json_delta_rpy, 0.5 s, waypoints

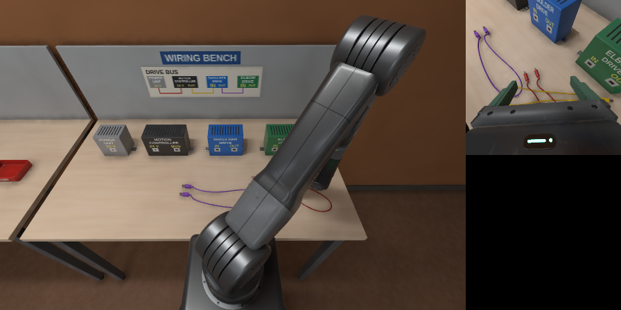R 439 -168 113, 44 52 -73, 80 -60 6, 110. Base. Head 0 48. Camera -90 -2 777, 67 0 -74, 0 -100 0

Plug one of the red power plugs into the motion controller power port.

{"arm": {"position": {"x": -22.4, "y": 43.8, "z": -7.9}, "rotation": {"roll": 3.6, "pitch": 1.5, "yaw": 17.7}}}
